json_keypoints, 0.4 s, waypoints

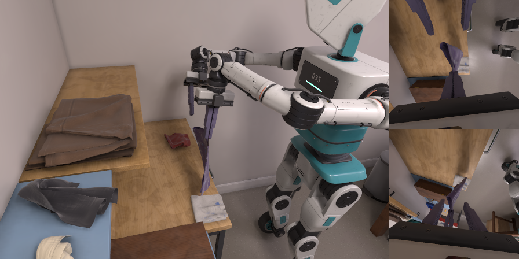R 554 -98 1074, 11 71 -70, -98 -5 -21, 60. L 555 34 1059, 15 16 -97, -99 -5 -16, 3. Base. Camera 764 756 1575, -18 -81 -55, -98 20 3
{"right": {"points": [540.2, -182.9, 1157.9, 593.1, -96.0, 1082.6, 514.5, -99.8, 1065.9]}, "left": {"points": [536.3, 14.7, 1175.5, 543.6, 33.7, 1056.7, 565.9, 34.8, 1060.4]}, "base": [0.0, 0.0, 0.000]}

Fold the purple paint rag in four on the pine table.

{"right": {"points": [540.0, -183.3, 1157.9, 592.9, -96.4, 1082.5, 514.3, -100.3, 1065.9]}, "left": {"points": [536.1, 14.6, 1175.5, 544.6, 33.6, 1056.9, 564.7, 34.5, 1060.2]}, "base": [0.1, 0.0, 0.000]}
